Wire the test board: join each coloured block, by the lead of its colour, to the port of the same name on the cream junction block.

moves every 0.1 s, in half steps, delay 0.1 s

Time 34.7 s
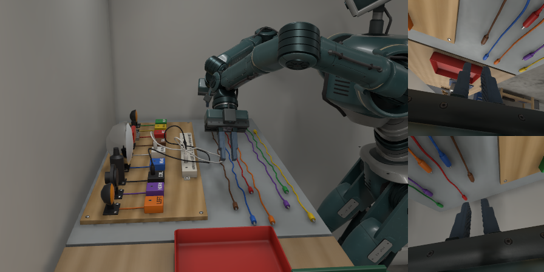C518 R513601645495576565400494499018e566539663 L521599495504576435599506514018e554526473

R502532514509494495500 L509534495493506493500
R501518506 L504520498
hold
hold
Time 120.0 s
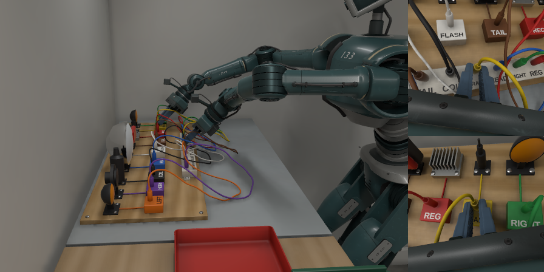C518 R461617640433571477467500594011e568557667 L488615582432571520528500596012e546551503

hold
hold
R500496500
hold
hold
R500496500500500500510 L500498498500500500510
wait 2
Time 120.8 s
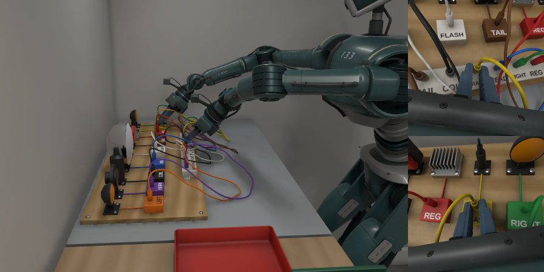C518 R461617640434571477467500594011e568557667 L488615581432571520527500596017e546551503

hold
hold
hold
hold
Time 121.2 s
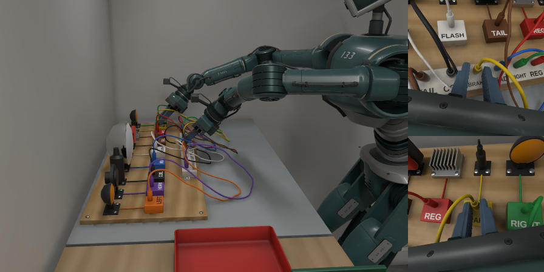C518 R460616640433571476467500594018e568556667 L488614581432571520527500596022e546551503

hold
R506494501e503486504 L504492498
R514474500 L511472493
R529450495 L521450478500498500500
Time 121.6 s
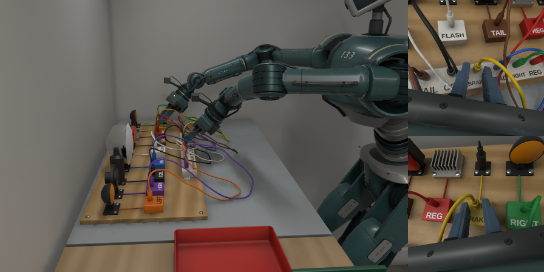C518 R461615640433571477467500594021e569555667 L489613581432571520528500596022e546550503

R546436489 L531434461
R561424479500502500500 L537424444500496500500
R575420467 L543422427500494500500
R582422458500502500505 L545426413498494500505e525444414
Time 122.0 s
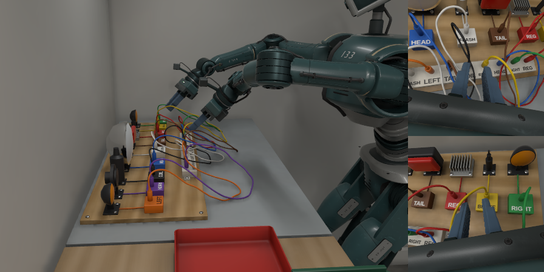C518 R473600637433571477468500595021e577546675 L496598571432571518525500597022e546541492

R584428452 L544430407498494500500e533446411
R587434450500502500529 L544434405500492500526e541452408
R587436446 L544438401500492498500
R583442448500500498540 L540446404498494498540
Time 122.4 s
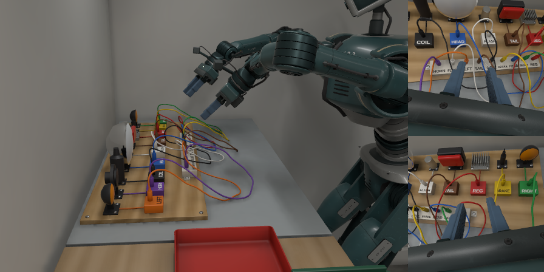C518 R492584627432570479469500595039e589539682 L506583550430570515520500598040e553530473

R572452454500500498532 L534456416500494500532
R555464464500502498527 L526466433500494500527
R537474474e508484501 L518478452498494500500
R522488485 L510488471
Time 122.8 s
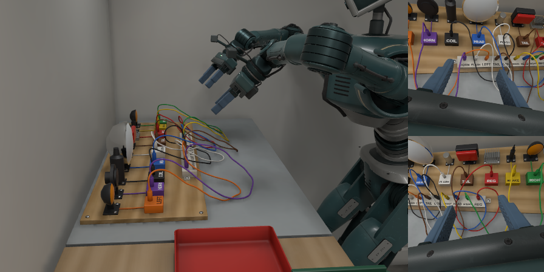C518 R506573617432571480470499596075e594537684 L514573533430570512516500599076e565526455

R509496493
hold
hold
hold
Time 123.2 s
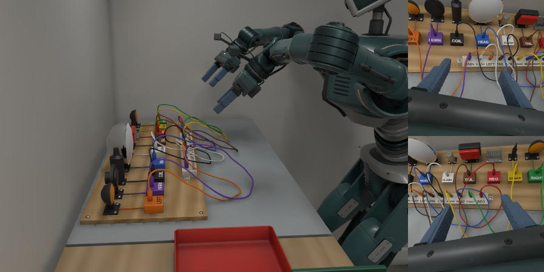C518 R508572616433571479470499596080e595535684 L514573531430570511515500599080e567526452

hold
R500502500
L500500500
R500502500
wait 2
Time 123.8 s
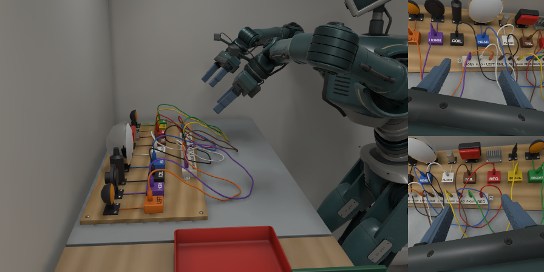C518 R508573616433571479470500595080e595535684 L514573531430571511515500599080e567526452

hold
hold
hold
hold
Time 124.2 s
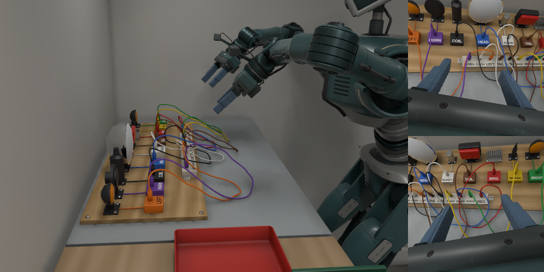C518 R508573616433571479470500595080e595536684 L514573531430570511515500599080e567526452

hold
hold
hold
hold
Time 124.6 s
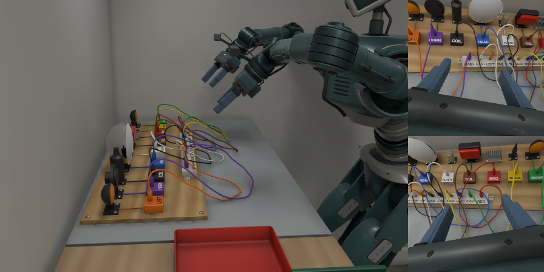C518 R508573616433571479470500595080e595536684 L514573531430570511515500599080e567526452

done
